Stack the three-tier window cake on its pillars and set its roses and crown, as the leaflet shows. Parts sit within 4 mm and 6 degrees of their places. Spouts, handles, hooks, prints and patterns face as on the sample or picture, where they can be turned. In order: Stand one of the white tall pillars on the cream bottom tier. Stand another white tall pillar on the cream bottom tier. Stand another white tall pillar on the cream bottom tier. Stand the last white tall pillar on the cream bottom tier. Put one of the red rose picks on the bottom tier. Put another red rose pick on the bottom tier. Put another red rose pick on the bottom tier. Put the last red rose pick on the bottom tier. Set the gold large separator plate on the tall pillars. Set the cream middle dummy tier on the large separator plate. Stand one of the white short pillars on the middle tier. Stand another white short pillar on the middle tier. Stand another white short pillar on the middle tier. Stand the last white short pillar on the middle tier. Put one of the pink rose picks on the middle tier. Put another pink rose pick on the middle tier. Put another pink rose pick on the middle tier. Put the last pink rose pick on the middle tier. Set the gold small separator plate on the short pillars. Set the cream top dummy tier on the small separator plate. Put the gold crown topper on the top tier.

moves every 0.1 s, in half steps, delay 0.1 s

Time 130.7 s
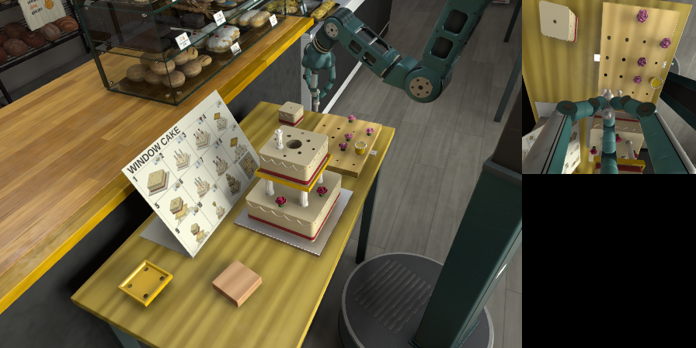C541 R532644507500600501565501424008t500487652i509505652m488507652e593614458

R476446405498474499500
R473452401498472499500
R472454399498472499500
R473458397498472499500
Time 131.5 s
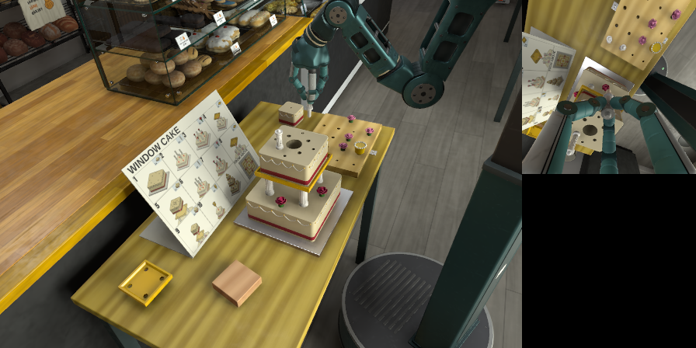C541 R522625465500600501590500455008t500487652i509505652m488507652e584612450

R472472394497476501500
R474480395497476501500
R476490401500476500500
R480506416500480500500
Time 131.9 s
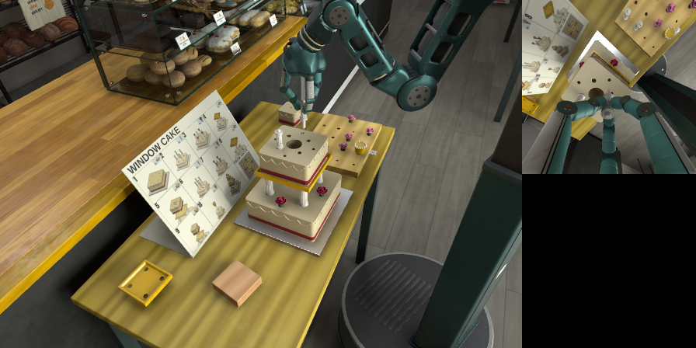C541 R516620443500600500596500472008t500487652i509505652m488507652e577610443

R485518438498484499500
R492524465497490501500
R496520485497494501500
R499514497m512492493
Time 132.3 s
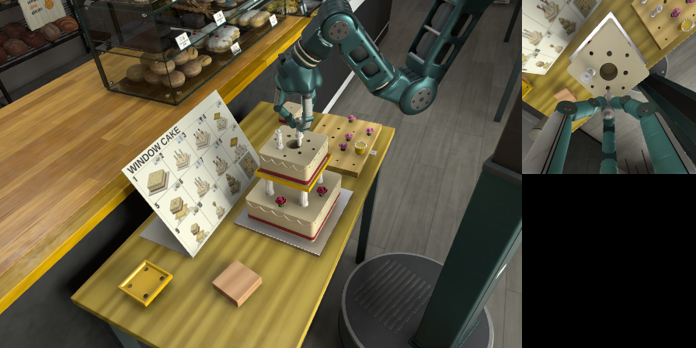C541 R513623432500600501598500482008t500487652i509505652m488507652e578610441

hold
hold
hold
hold
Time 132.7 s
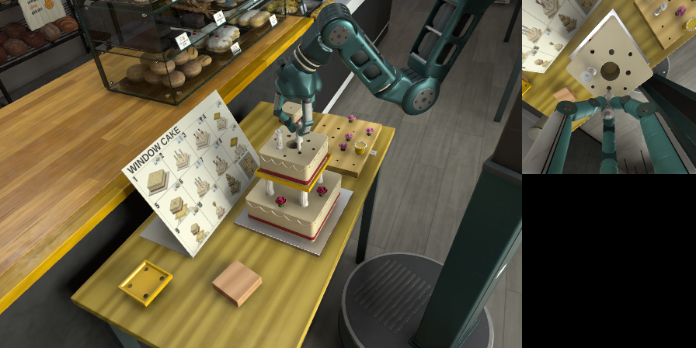C541 R513624431500600500598500482008t500487652i509505652m488507652e578610441

R503504503497500501500m512492493
R504512506497500503500i488492493m512492493
R502516505m512492493
R501518503m512492493
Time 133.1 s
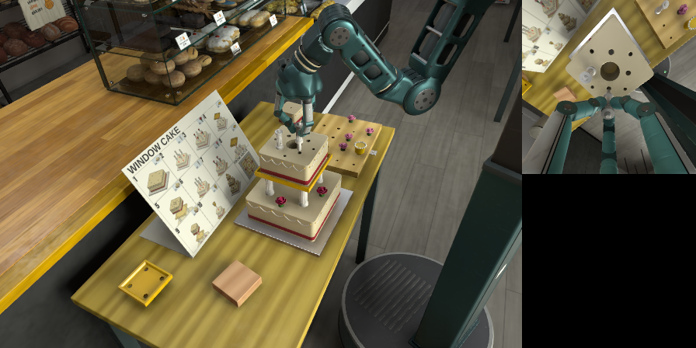C541 R514626432499600498598501482008t500487652i509505652m488507652e581611442

R500522500m512491492
R500526500m512491492
R500528500m512491492
R500526500m512492493
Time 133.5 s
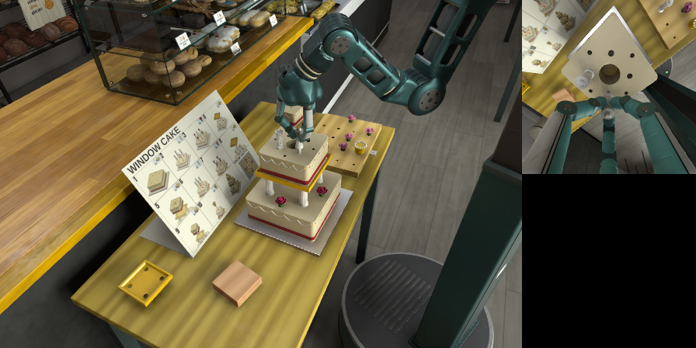C541 R514631432499600498598501482008t500487652i509505652m488507652e584612443

R500516500m512492493
R500506500m512491493
Rm512491493
Rm512491493
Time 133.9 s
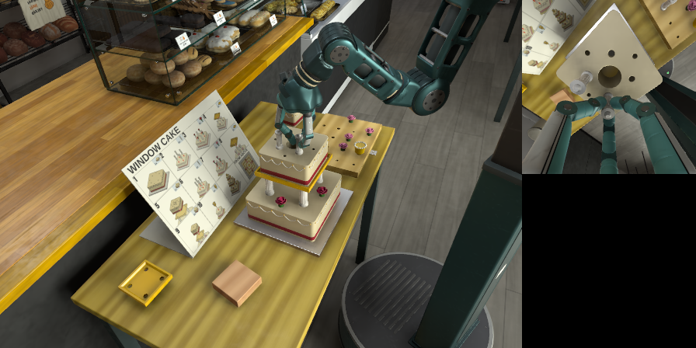C541 R514634432499600498598501482008t500487652i509505652m488507652e585613443

Rm512491492
Rm512491492
Rm512491492
Rm512491493
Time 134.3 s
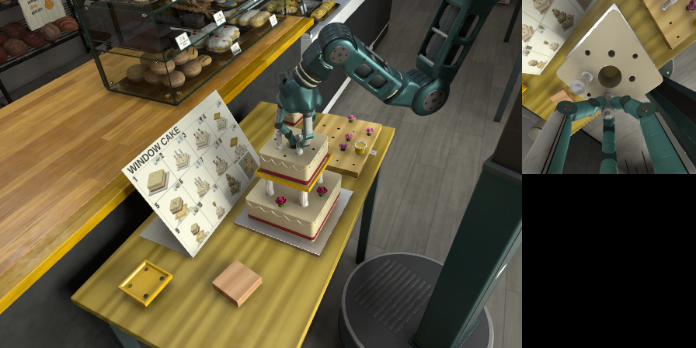C541 R514634432499600498598501482008t500487652i509505652m488507652e585613443

Rt500507497i491494495m509493495
Rt500502499i497498498m503498498
Rt500499500i501500500m499500500
Rt500499500i501501500
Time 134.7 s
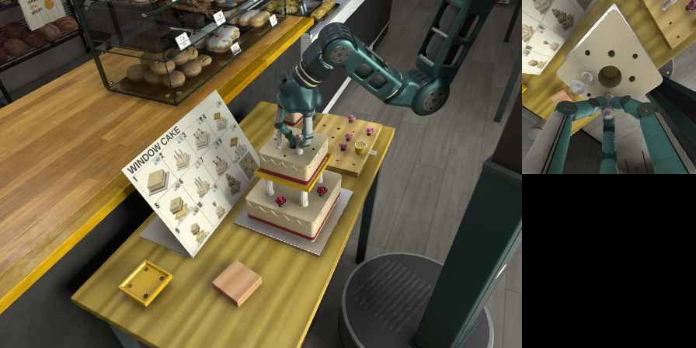C541 R514634432499600498598501482010t500486652i510506652m488507652e585613443

Rt500498500i502501500m499501500
Rt500498500i502501500m498501500
Rt500494500i506503500m495503500
Ri507504500
hold
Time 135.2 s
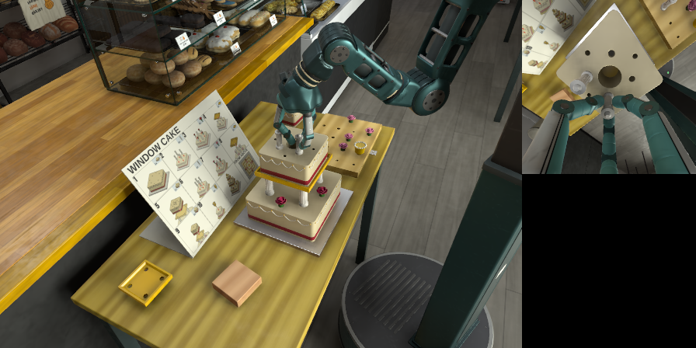C541 R514634432499600498598501482021t500480652i515509652m483510652e585613443

hold
hold
R500490500
R500476500
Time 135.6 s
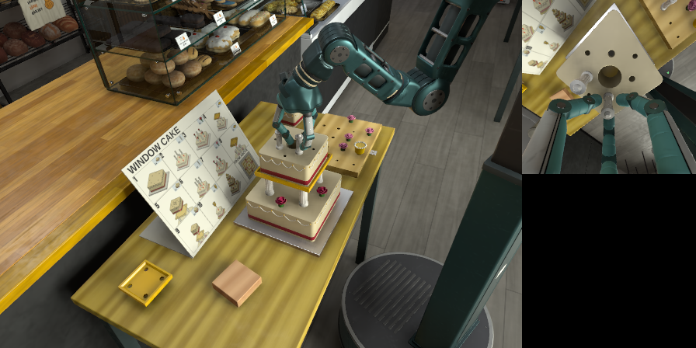C541 R514633432499600498598501482026t500479652i518511653m482511652e585612443

R500460500
R501450503t500499500i501500500m499501500
R502450510500504500500
R507460523499508497500
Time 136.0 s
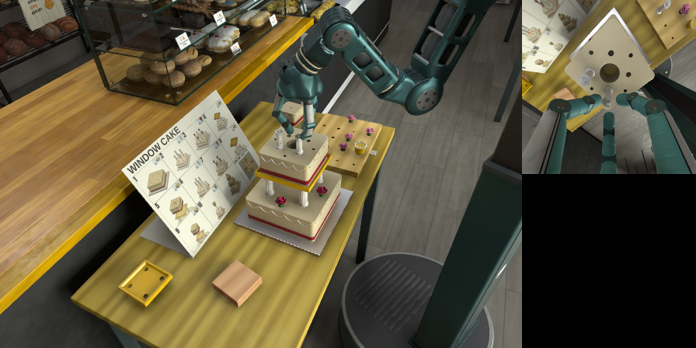C541 R514623433499600498598501480027t500478652i519511653m481511652e579611442

R516486547501514498500
R524512568501518498500
R530538582500522500500
R532552588500522500500
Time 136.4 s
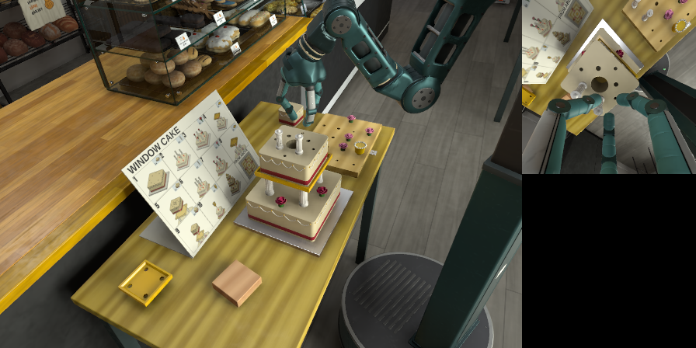C541 R518625446499600498595500469028t500478652i519511653m481511652e583612446

R531560585501524498500
R530564582503524499500
R528568581503524499500
R528568581502524501500
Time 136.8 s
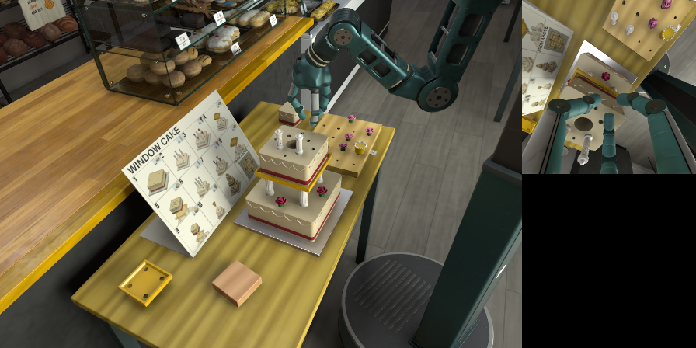C541 R525638463500600499588499453028t500478652i519511653m481511652e596615450

R527568579502524501500
R528572577503524499500
R526574576503524499500
R525578574502524501500
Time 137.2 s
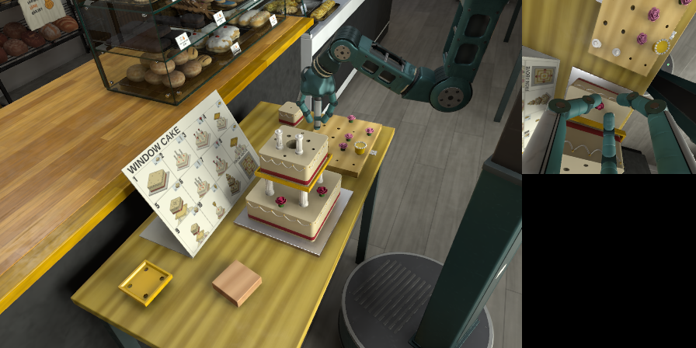C541 R530653480500600499579499439028t500478652i519511653m481511652e604615449

R524582568502524501500
R521584560503522499500
R515580544503520499500
R509576528502518501500
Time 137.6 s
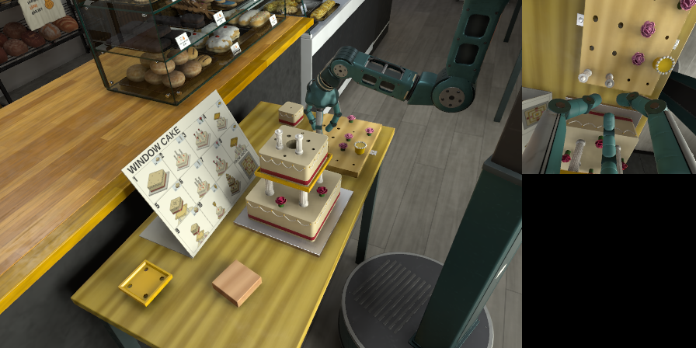C541 R535670492500600499568499427028t500478652i519511653m481511652e605615449

R504568515
R500558504
R500542500
R501528498
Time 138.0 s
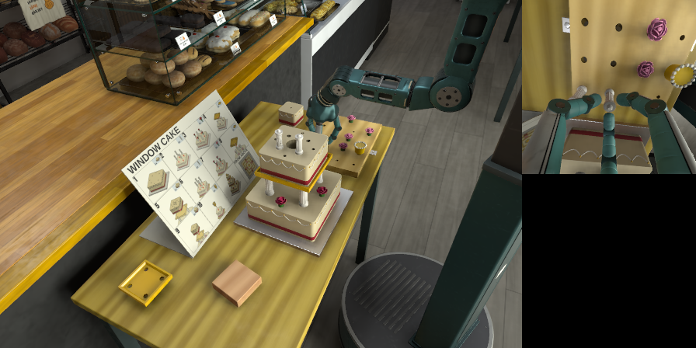C541 R535683494500600499565499424028t500478652i519511653m481511652e604615450

R500514500
hold
hold
hold
hold
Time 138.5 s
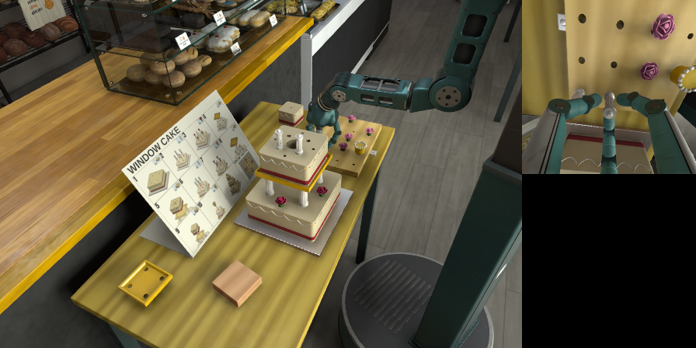C541 R535685494500600500565500424028t500478652i519511653m481511652e604615450

R500498500500502500500
Rt500502500i497498500m502499500
Rt500504500i495497500m504498500
hold
Rt500504500i495497499m504498500
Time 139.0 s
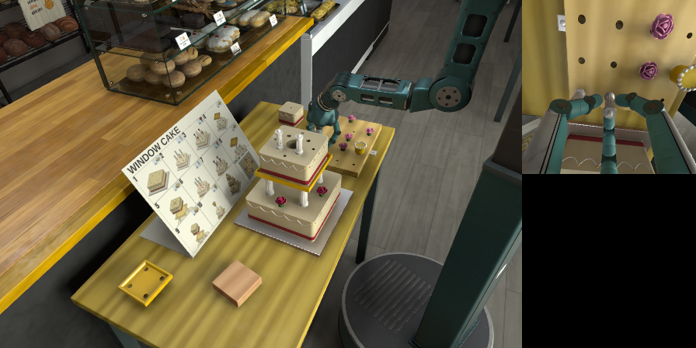C541 R535684494500600500564500423021t500481652i515509653m483510652e604615450

Rt500504501i495497500m504498500
R501500498t500504500m504498500
Rt500504500i496498500m504498500
Rt500505500i495497500m504498500
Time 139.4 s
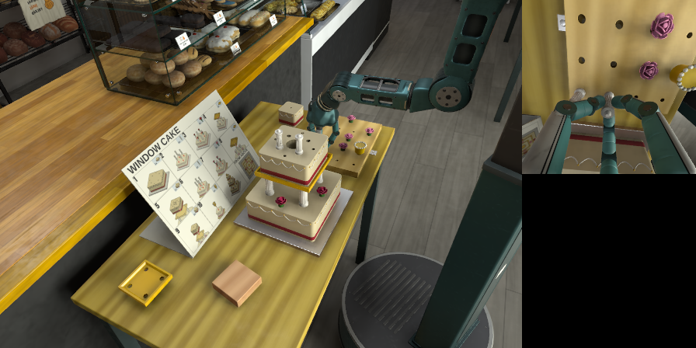C541 R535684494500600500564500423011t500486653i511506653m487507653e604615450

Rt500501500i498499499m501499499
Rt500504497i493496496m507496496
R500502500t500508495i488493492m512493493
Rt500507496i490494494m510494495
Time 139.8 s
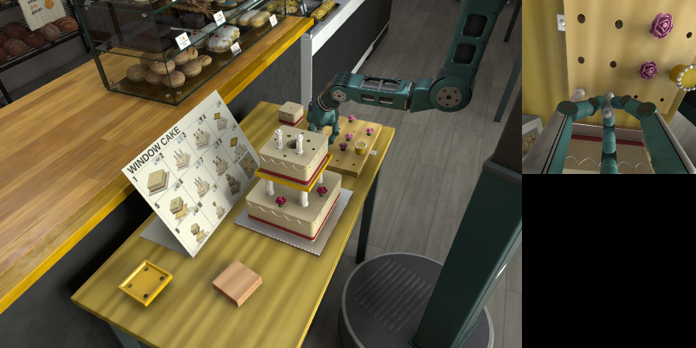C541 R535684494500600500564500423009t500486652i510506652m488507652e604615450

R499496502i491495495m509495495
R500472500
R498444499
R496422494503498499500
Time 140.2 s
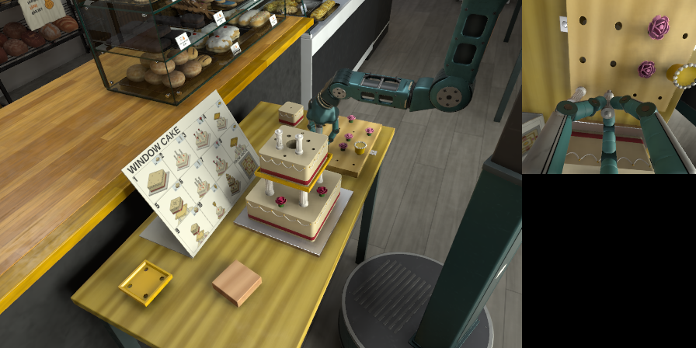C541 R535677494500600500564500423009t500487652i509505652m488507652e605615449

R492410488501496498500t500507496i490494494m510494494
R487404476500494500500t500508496i489494493m511493494
R478400466500492500500t500509496i488493493m512493493
R471404453498492499500t500510495i487493492
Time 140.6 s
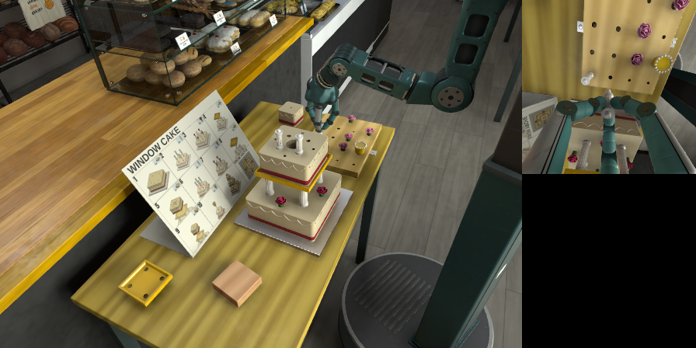C541 R532656488500600501568501426008t500487652i509505652m488507652e604615450

R464408448498494499500
R461414442498494499500m513492492
R459418437498494499500
R458422434498494499500
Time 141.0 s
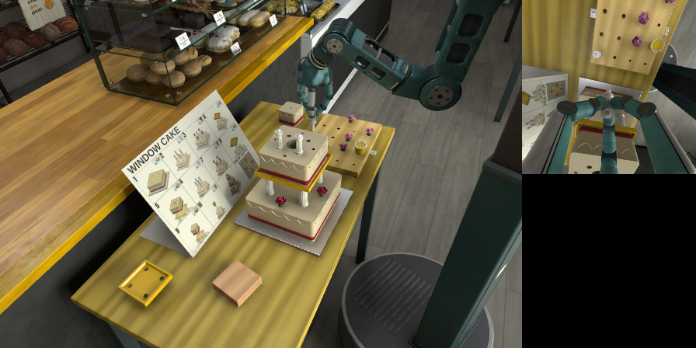C541 R525641477500600500570501429008t500487652i509505652m489507652e594615451

R455424431500492500500
R454430428500492500500
R455434426498494499500
R456444429498494499500
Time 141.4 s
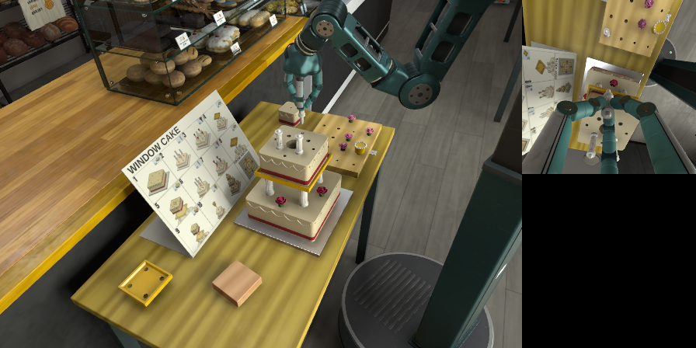C541 R516626462500600501574501433008t500487652i509505652m489507652e579611449

R459458437
R466484449500496500500
R476508462498496499500
R488520479
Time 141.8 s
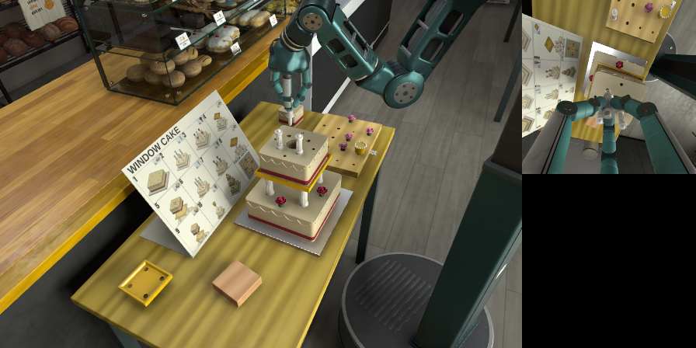C541 R508621451500600500576500435008t500487652i509505652m489507652e571608445

R497520492500498500500
R500512500
hold
hold
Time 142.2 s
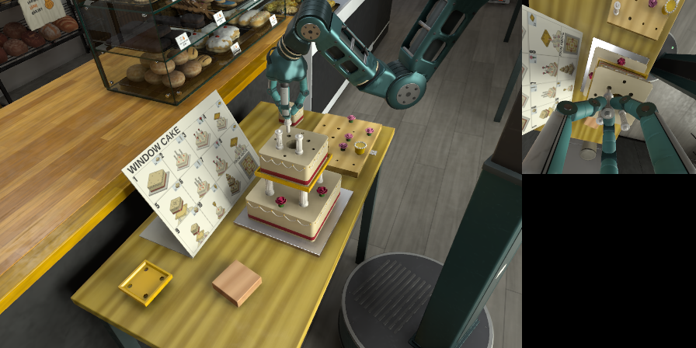C541 R508624450500600500577500436008t500487652i509505652m489507652e572608445

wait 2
R502508501497500501500
R504514502497500503500
R504518502
R502518501
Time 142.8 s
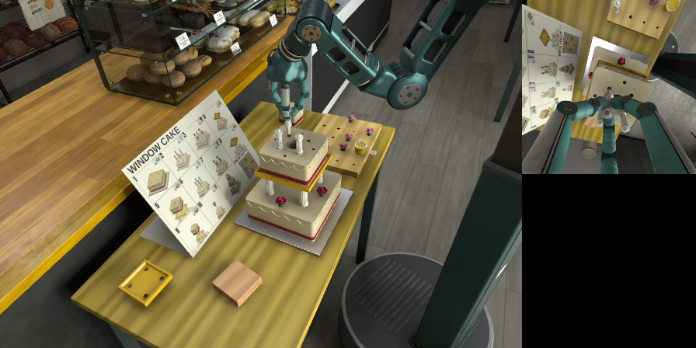C541 R508626450499600499577500436008t500487652i509505652m489507652e574609445

R500524500
R500526500
R501528498t500509496m512492493
R501526498m512492493
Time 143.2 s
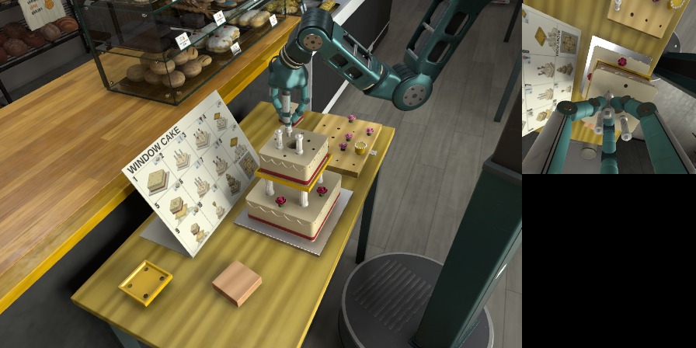C541 R508631450499600499577500436008t500487652i509505652m489507652e577610446

R500516500m512492493
Rm512492492
Rm512491492
R500502500m512491492
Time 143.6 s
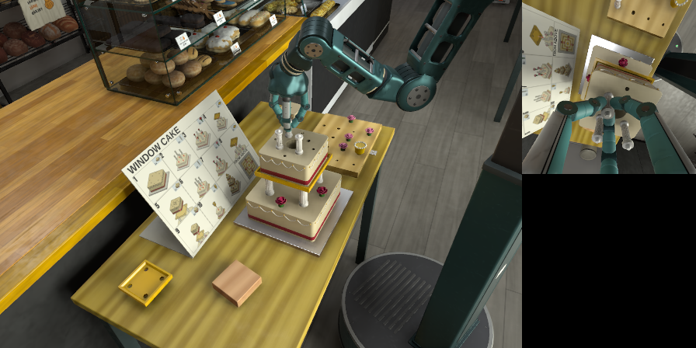C541 R508633450499600499577500436010t500486652i510506652m488507652e578611446

Rm512491493
Rm512491493
Rm512491493
Rm512491493
Rt500507497i491494495m509493495
Rt500502499i497498498m503498498
Rt500499500i501500500m499500500
Rt500499500i501501500
Rt500498500i501501500m499501500
Rt500498500i502501500m498501500
Rt500494500i507504500m495503500
Rm495503500
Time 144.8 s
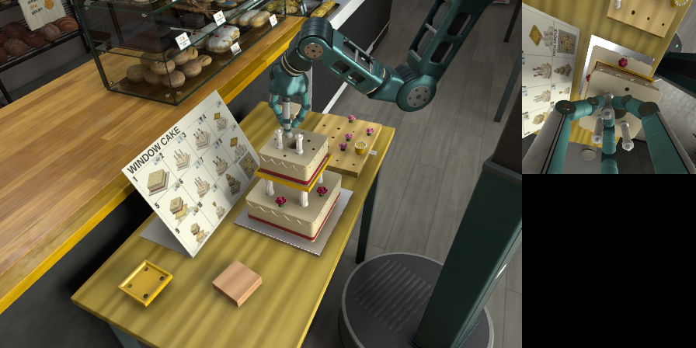C541 R508634450499600499577500436016t500483652i513507652m485508652e578611446

hold
hold
R500498500
R500488500
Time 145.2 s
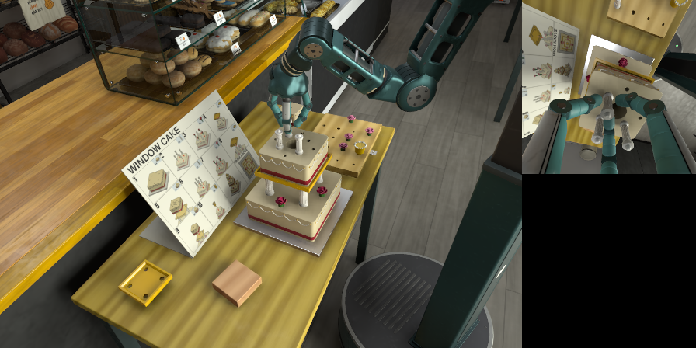C541 R508634450499600499577500436025t500479652i518510652m482511652e578611446

R500476500
R500460500
R499450502t500499500i502501500m499500500
R502450510
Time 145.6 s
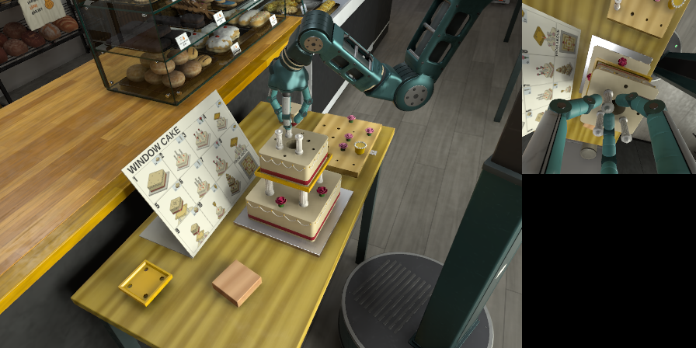C541 R508628450499600499577500436025t500479652i518510652m482511652e574609445

R505460522500502500500
R513490543500504500500
R519520564501506498500
R524548577501506498500
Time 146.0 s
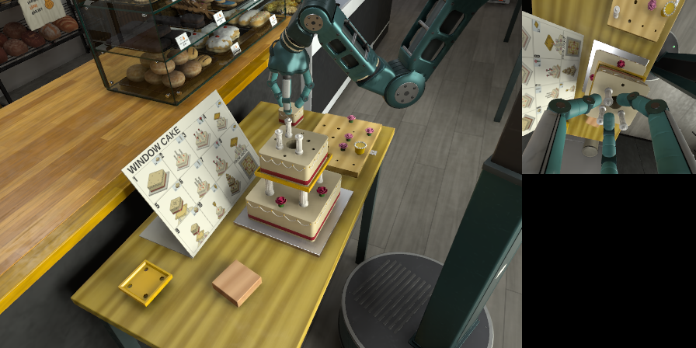C541 R510623456499600499575500434028t500478652i519511652m481511652e574609448

R526566582500506500500
R525574580500506500500
R524578577500508500500
R522580576502508501500
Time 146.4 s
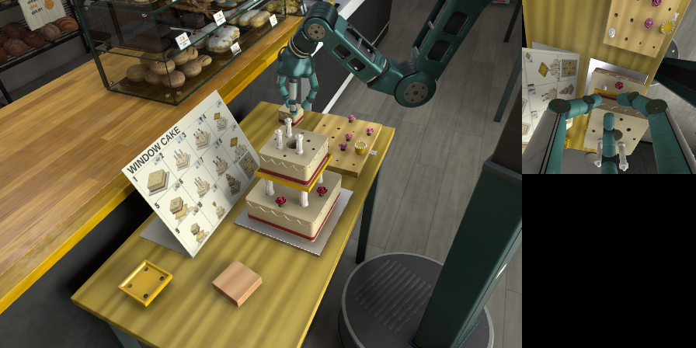C541 R515636473500600499572499431028t500478652i520511652m481511652e585613453

R523582574503508499500
R522584572503506499500
R521586569502506501500
R519590564502508501500
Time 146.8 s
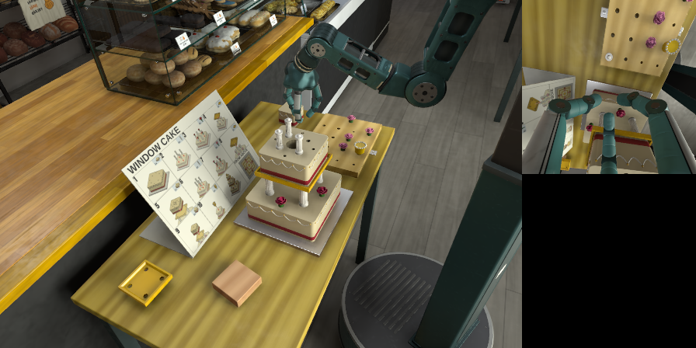C541 R520654489500600499569499427028t500478652i520511652m481511652e592614454

R516592556502508501500
R512588541502506501500
R508580526502504501500
R503570512
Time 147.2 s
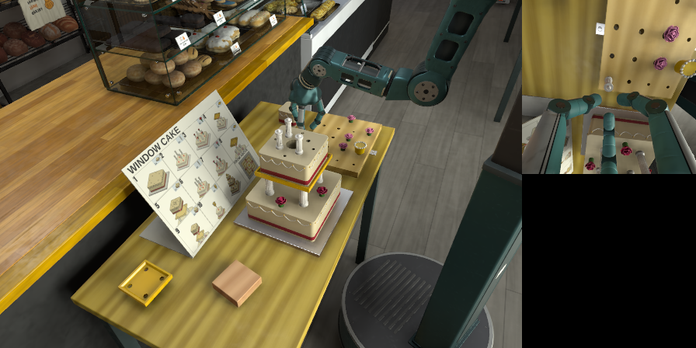C541 R523672499500600499565499424028t500478652i520511652m481511652e593614456

R500560504
R500542500
R500526500
R498512499
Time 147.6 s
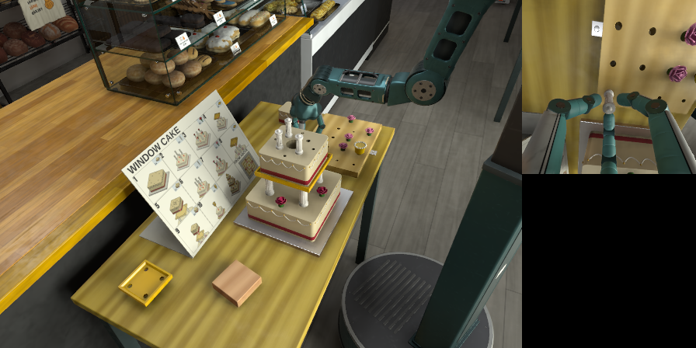C541 R523683500500600500564500424028t500478652i520511652m481511652e592614456

R498504499
hold
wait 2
Rt500504500i496498500m504498500
hold
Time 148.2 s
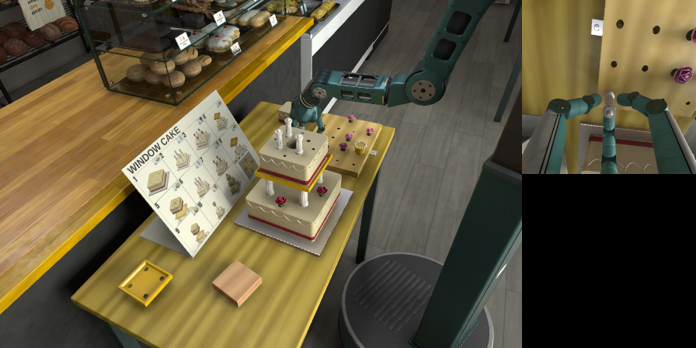C541 R523685500500600500565500424025t500480652i518511652m482510652e592614456

Rt500504500i496498500
Rt500504500i496498500m504498500
Rt500504500i496498500m504498500
Rt500504500i496498500m504498500
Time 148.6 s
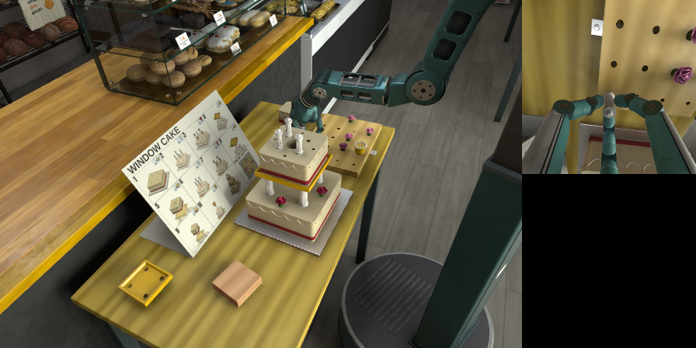C541 R523684500500600500565500424016t500484652i514508653m486508652e592614456

Rt500504500i496497500m504498500
Rt500504500i496497500m504498500
Rt500501500i498499499m501499499
Rt500504498i493496496m506496496
Rt500508495i489493493m511494493
